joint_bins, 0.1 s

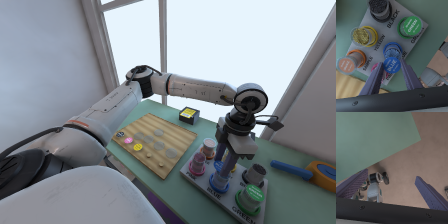R joints 151 78 -119 111 -67 114 -120, 330 -400 273, 0 0 -100, -42 -91 0, 128. L joints 103 32 -96 103 -78 89 26, 435 116 135, -1 1 -100, -70 -72 0, 46. Torso joints 310. Base. Camera 131 66 502, 58 63 -52, 73 -68 0

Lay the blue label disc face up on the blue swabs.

128 128 128 128 128 128 128 255 127 126 128 127 128 128 127 85 128 128 128 128
